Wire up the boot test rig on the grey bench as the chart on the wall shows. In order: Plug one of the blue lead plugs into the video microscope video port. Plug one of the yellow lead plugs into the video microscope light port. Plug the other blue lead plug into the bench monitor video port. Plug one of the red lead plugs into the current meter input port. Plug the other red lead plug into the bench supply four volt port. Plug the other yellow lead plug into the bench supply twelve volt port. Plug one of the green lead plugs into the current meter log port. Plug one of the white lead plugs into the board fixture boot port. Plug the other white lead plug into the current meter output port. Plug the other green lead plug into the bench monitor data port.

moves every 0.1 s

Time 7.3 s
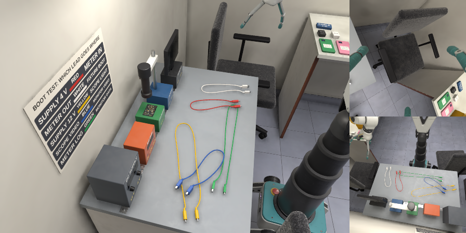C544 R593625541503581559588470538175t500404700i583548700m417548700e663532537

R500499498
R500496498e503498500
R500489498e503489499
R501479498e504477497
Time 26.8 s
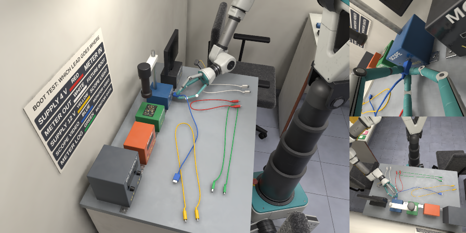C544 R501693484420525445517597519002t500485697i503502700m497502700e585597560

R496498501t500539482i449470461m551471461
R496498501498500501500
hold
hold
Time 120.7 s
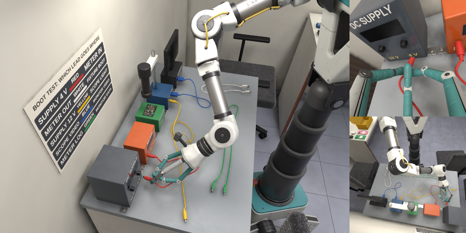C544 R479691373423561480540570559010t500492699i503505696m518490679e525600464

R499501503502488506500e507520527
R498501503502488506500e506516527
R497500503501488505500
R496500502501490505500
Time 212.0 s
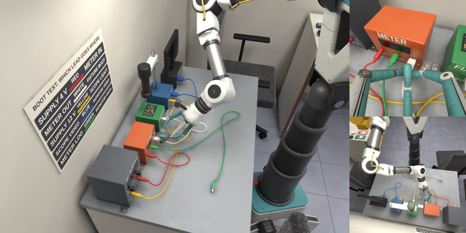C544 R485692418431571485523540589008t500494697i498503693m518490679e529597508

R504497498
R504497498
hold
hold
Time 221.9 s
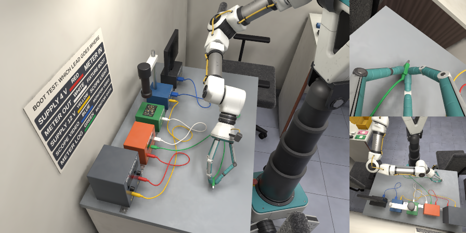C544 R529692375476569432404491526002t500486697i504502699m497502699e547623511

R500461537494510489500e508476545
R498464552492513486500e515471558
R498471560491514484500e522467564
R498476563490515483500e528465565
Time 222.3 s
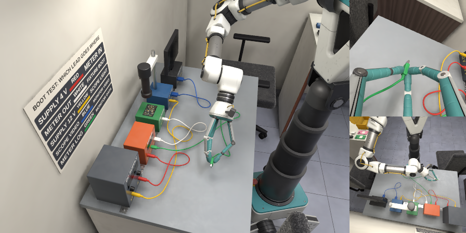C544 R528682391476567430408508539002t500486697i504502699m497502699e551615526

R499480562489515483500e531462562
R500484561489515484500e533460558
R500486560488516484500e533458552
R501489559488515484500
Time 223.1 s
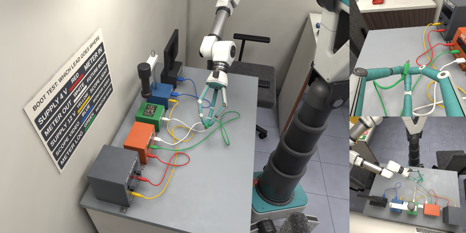C544 R527674425474558423430544557002t500486697i504502699m497502699e568592555

R502497519496507495500e532501516
R502498519496507495500e542511516
R502497520495507495500e548514515
R502497520495507495500
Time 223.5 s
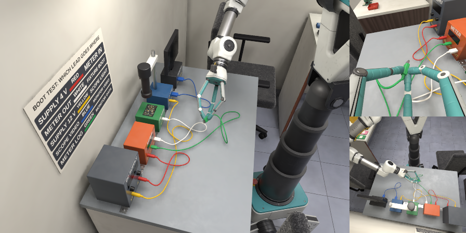C544 R527674432473556422438551559002t500486697i504502699m497502699e578593560

R502497520495507495500t500528489i460478475m539477475
R501497521495507496500t500527489i461479476m538478476
R501497521495507496500t500526490i463479477m536479477
R501498523494508496500
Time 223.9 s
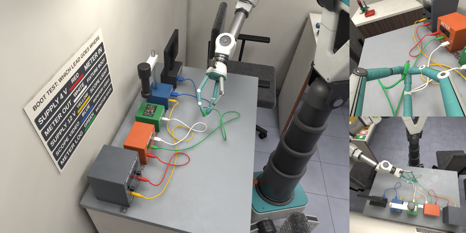C544 R527673439470554421445558560002t500486697i504502699m498502699e591595563

R502498526494508495500
R502499528494509494500
R502499531493510494500
R502499537492512493500
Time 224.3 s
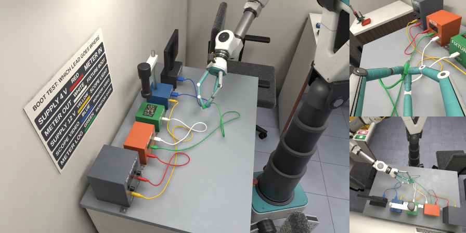C544 R527673449466550420455566561002t500486697i504502699m498502699e604596565

R503500544490514493500
R503500551489516492500e572511493
R504501557487518492500t500529487i459477473m540476473e576517485
R504503560487519492500t500533485i455475468m544474468e575518480
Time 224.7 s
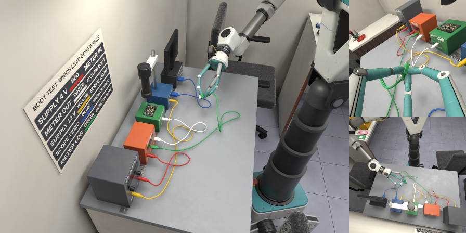C544 R527673465456543421472576558001t500486697i504502699m498502699e624599564

R504503561486520492500t500537483i450472464m548472464e570519475
R504504559486520493500t500537482i450472463m549471463
R503505558486520493500t500532485i454474468m544474468
R503507557486519494500t500525490i463479477m536478477
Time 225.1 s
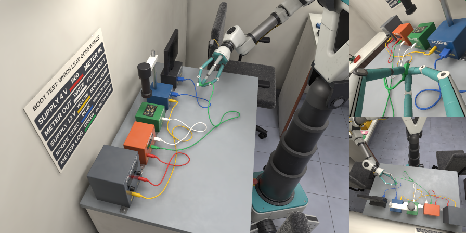C544 R527674484443536426490586549001t500487696i504502699m498502699e644604556

R503508558485519494500
R503511558485520495500
R502513558485520495500e522515479
R501518559486520495500e516518480
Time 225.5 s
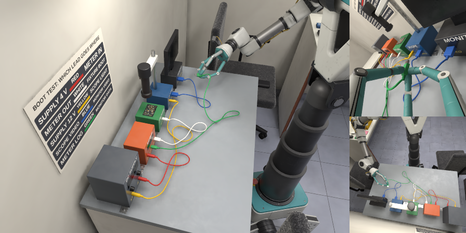C544 R527677504430528434505594535001t500487697i504502699m498502699e654608549

R499522560486520496500e508520482
R493529557486520496500
R487534551487520497500t500526490i461478476m537477476
R478533539490516498500t500525491i462479477m536478477
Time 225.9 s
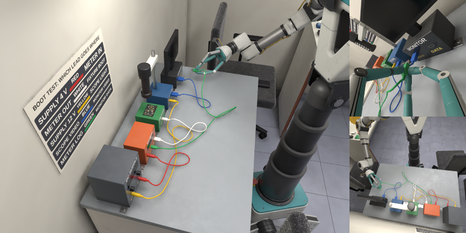C544 R524686523418522447514597518001t500487697i504502699m498502699e656616543

R473529525493512498500t500525490
R476518513496507499500t500526490i461478476m537477476
R484510504t500528488i459477473m540476473
Rt500525490i462479477m536478477
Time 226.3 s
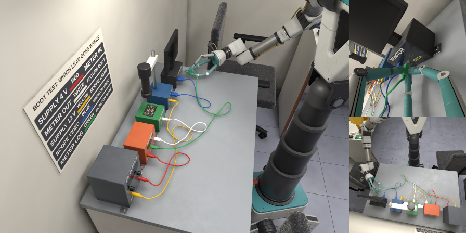C544 R517692528414520452516598511001t500487697i504502699m498502699e650624539

hold
R500499499501501500500
hold
hold
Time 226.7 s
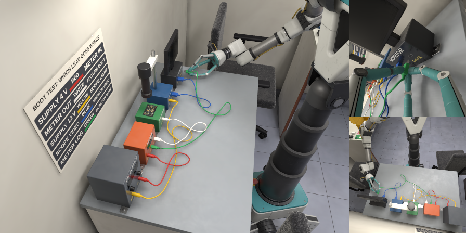C544 R517692528414520453516598512002t500486697i504502699m498502699e650625539

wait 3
R499499499
hold
hold
R499499499
hold
hold
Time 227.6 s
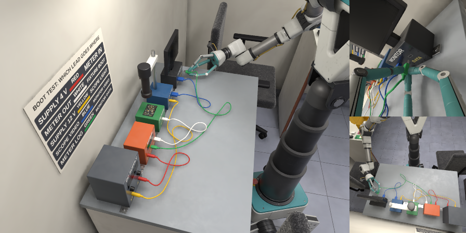C544 R516692528414520453516598512002t500486697i504502699m498502699e649625539

R497500500497500500500
R495501502494500499500
R492502502492500499500
R492501502493499499500
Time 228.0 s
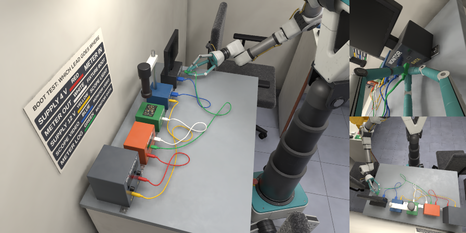C544 R515693529414518452517598506002t500486697i504502699m498502699e647626539

R494500501
hold
hold
hold
R499499499
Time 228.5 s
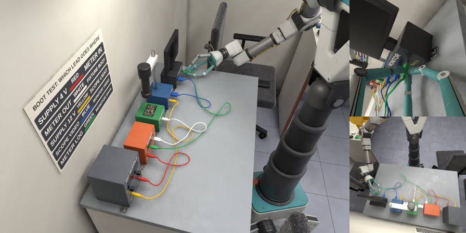C544 R514693529415517451517598504002t500486697i504502699m498502699e645626540

R497499499502500499500
R496498500503500499500
R494497500504500499500
R494497500506500499500
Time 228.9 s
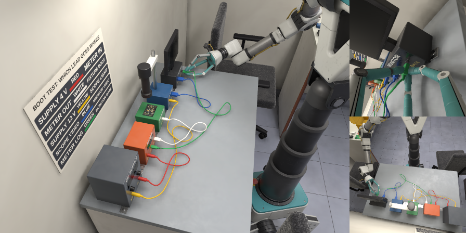C544 R513693529415519451518598506002t500487697i504502699m498502699e644626540

R494497500507500498500
R494497500504500499500t500529487i458476472m541476472
R495498500500501500500t500533485i454474468m545473468
R495499501t500536483i450471463m549471463
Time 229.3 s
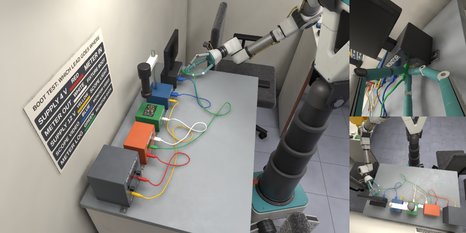C544 R512693529415522452519598511001t500487696i504502699m498503699e645625541

R495499500498501501500
hold
R495498500499500500500
hold
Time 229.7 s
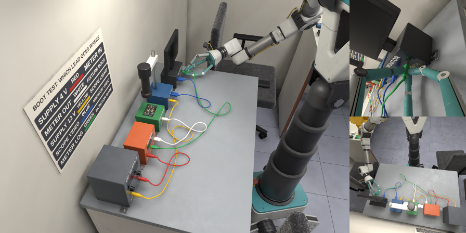C544 R512693529415521452519598509001t500488696i504503699m498503699e644625541

hold
hold
R494498500
R493498501
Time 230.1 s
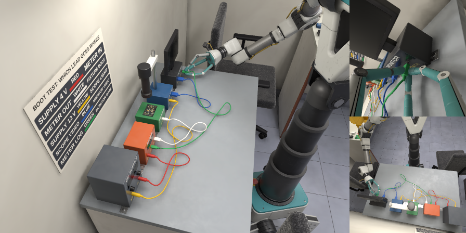C544 R512693530415521452519598509001t500488696i504503699m498503699e644625541

R492497501502501500500e494498505
R491496501506501499500e496494507
R491495501507500499500e496494507
R490495501505500499500e495496505
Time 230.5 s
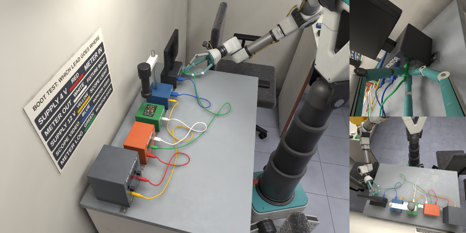C544 R511693530415524453520597513001t500489695i503503699m497503699e644623542

R490497501
R490497501499501500500
hold
hold
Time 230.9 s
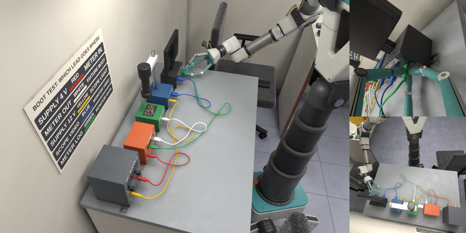C544 R510693530415524453521597513001t500489695i503504699m497503699e644623543

hold
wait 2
R493497500
hold
R493497499
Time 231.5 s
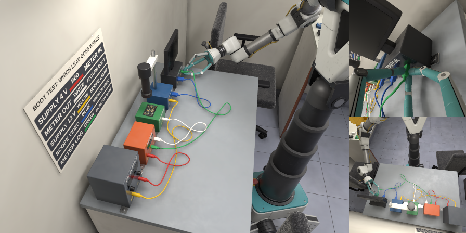C544 R510692530415524453521597513001t500489695i503504699m497503699e644623543

hold
hold
hold
R496499500499500501500
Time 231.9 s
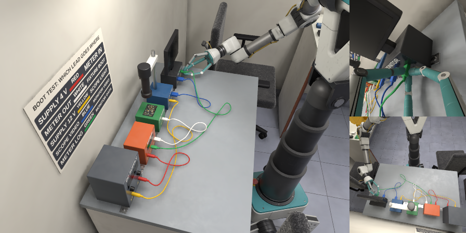C544 R510692530415524453521597513001t500489695i503504699m497503699e644623543

R499499499497500501500
R500500499497500502500
R502500498496500501500
hold
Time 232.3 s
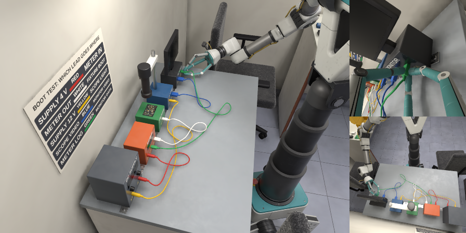C544 R510693530415522452519598510001t500489695i504503699m498503699e643624542

hold
Rt500528488i457474471m542474471
R501499498500500501500t500523492i463478477m536477477
hold
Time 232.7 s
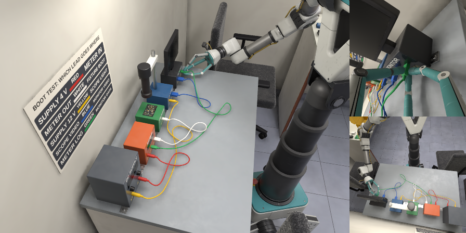C544 R511693530415521452519598509001t500487696i504503699m497503699e643624542

Rt500524491
Rt500529488i458476472m541475472
Rt500532485i454473467m545473467
Rt500526489i461477474m538477474
R501499499t500496500i495497494m504496494
Rt500461504i537521502m462521502
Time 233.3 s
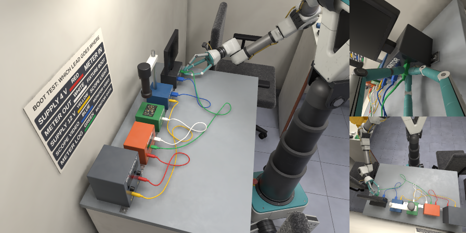C544 R511693530415521452519598509002t500486696i504503699m497503699e643625541

Rt500450504i552530501m447530501
R500499499t500455501i548528501m451528501
Rt500482499i539519499m477513498
Rt500496499i538515498
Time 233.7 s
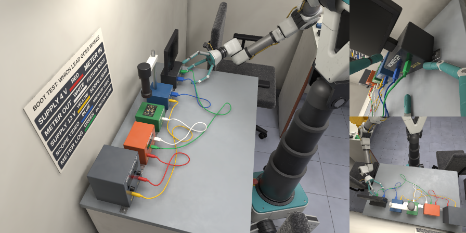C544 R512692528415521451519598509100t500434699i532525699m446530700e644625541

Rt500501500i540515498m497503500
Ri544516497
Ri548517496
Ri551518495m498502500
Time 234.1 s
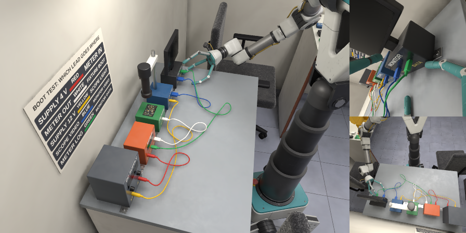C544 R512692528415521451519598509104t500435699i536527698m444532700e644624541

Ri554518493
Ri557519492m498502499
Ri558519491
Ri559518490
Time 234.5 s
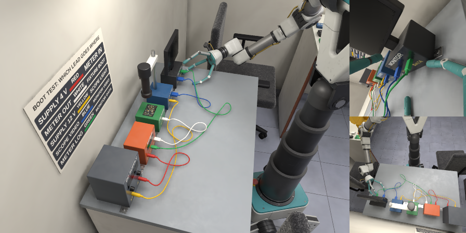C544 R513692528415521451519598509107t500435699i539528698m443532699e644624542

Ri559517491m500502500
Ri558516491
Ri558515491
hold
Ri559514490
hold
Ri559514490m500502500
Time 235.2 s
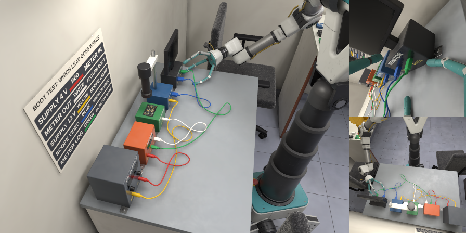C544 R513692527415522451520598509107t500435699i541527698m443532699e644624542

Ri559513490
Ri560513490m501503500
Ri560512490
hold
Ri560512490
Ri560512490
Rm500504500
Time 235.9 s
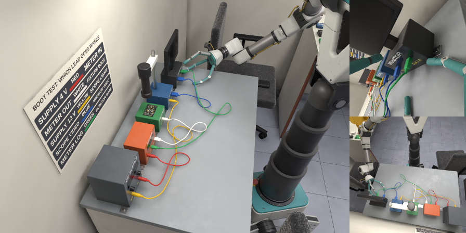C544 R513692528415522452521597508107t500435699i543526698m444531699e645624542

Ri559512490
Ri559512490m500505500
R489501507501500502500i559512490
hold
Rm500505500
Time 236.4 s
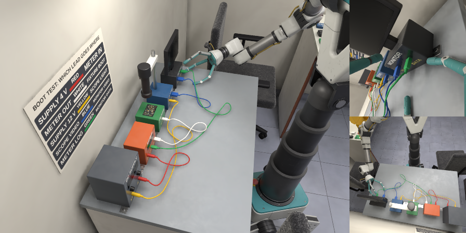C544 R514692528415522453521597508107t500435699i544526698m444531700e645624541

hold
Rm500506500
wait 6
Rm500507499
hold
hold
hold
hold
hold
Rm500507500
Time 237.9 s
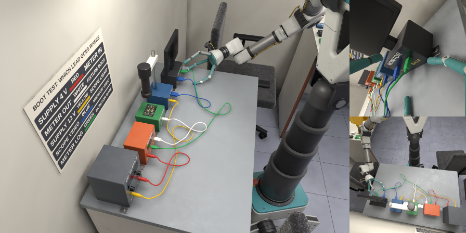C544 R514692528415523453522597508108t500435699i545526697m444532699e646624541

hold
hold
R490503503i537508492m501507500
R498503500503498501500i485503504
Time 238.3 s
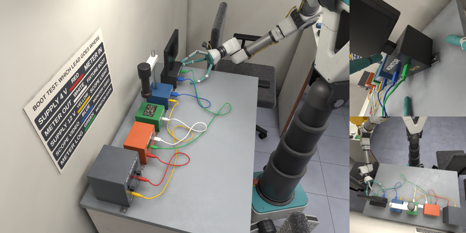C544 R510692530415521452520598508143t500435699i597530690m442532700e643625542

R503501499508499499500i474502507
R505499499514499497500i469502508m503508499
R507498501519500495500i476500505m503509499
R508496503523500494500i483499503m502511499
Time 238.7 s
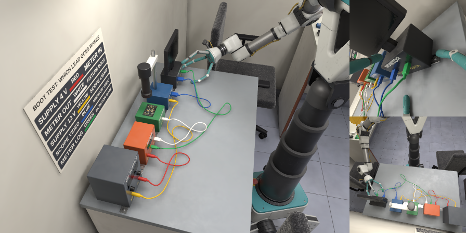C544 R512692530416530455523595521119t500435699i563532699m446528700e646622543

R509495505525500494500i487499501m500513499
R509493507526500494500i495500500m499515499
R510491508527499494500i500501500m497516499
R511486508523499495500m496518499
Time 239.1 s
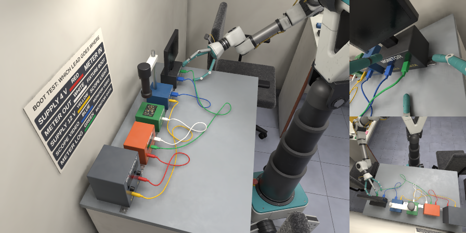C544 R515690532418546465529585544113t500435699i555532700m448528699e651613548

R512478507516499497500m495518499
R518468505m494516499
R526456500m494511499
R531450495m498497500e538470492
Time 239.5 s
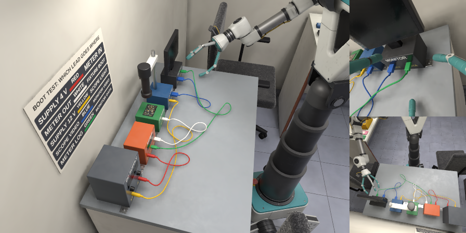C544 R521680534420551470531579553123t500435699i556533700m442546699e657601551

R533452491m501489501e545487477
R533459490m502488501e547504464
R536461490e548514453
R540460489e550517443
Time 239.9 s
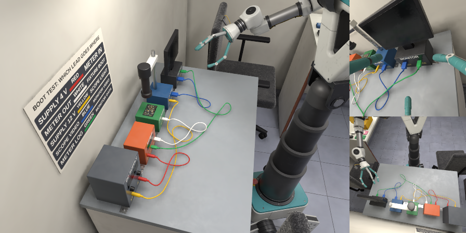C544 R531666531419551470530579553117t500435699i556533700m444533700e672598543

R541460489e545516441
R538463490e537514446
R528473492e525510460
R515484495e512508477
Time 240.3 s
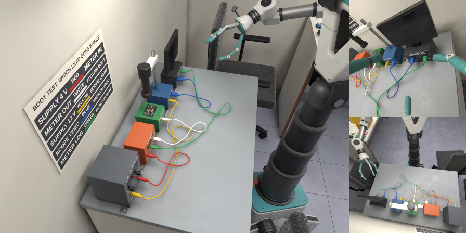C544 R543655528419551470531579553117t500435699i556533700m444533700e685601526

Re504505491
R500497499
hold
hold
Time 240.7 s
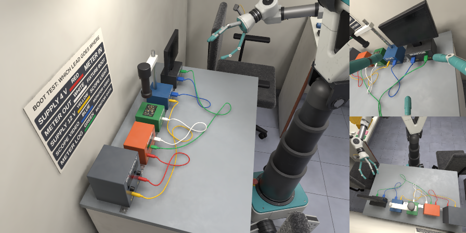C544 R544654528419551470530579553117t500435699i556533700m444533700e687602523

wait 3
R498500498
hold
R498499498
hold
hold
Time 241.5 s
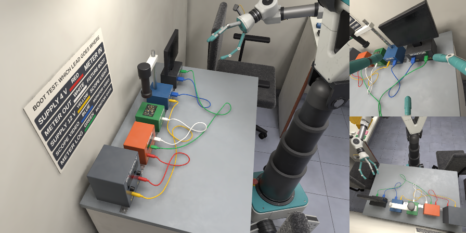C544 R544654528419551470530579553117t500435699i556533700m444533700e686602523

R497503488496502501500t500506500i496497500m504497500e498517487
R494507476492503503500t500512500i491494500m509494500e497534470
R491511460486505505500t500512500i490494500m510494500e496548454
R488512450482505506500t500512500i490494500m510494500e494548449
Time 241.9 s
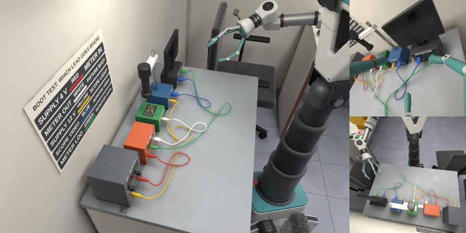C544 R542656521417545468529585544095t500447699i547527700m453527700e686609516

R487512445478506506500t500512500i490494500m510494500
R485512445476506505500t500512500i490494500m510494500
R484512446475506503500t500512500i490494500m510494500
R483512447475505501500t500512500i489494500m511494500
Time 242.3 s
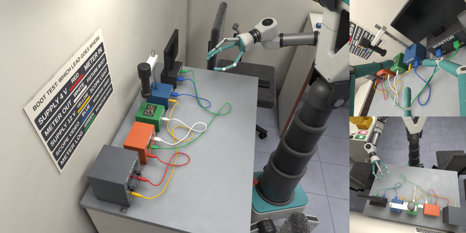C544 R537659503412532464527595519065t500463699i534520700m465520700e684622500

R482512447475504499500t500512500i489494500m511494500
R480512448475504497500t500512500i489494500m511494500
R478511448476503495500t500505500i491495500m510495500
R476511447477501492500t500504500i495497500m505497500
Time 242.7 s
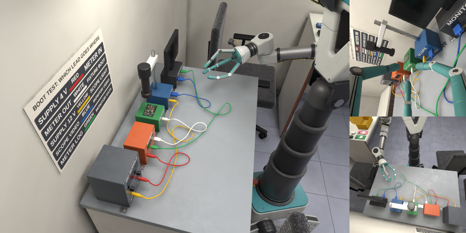C544 R531663487411524460530595491037t500475699i521512700m479513700e681628492

R473511446478499489500t500503499i497498499m503498499
R471510444480497486500t500512497i488493496m511493496
R469510443483494483500t500502500i495497499m504498499
R468509442486491481500t500507498i489493497m512493497
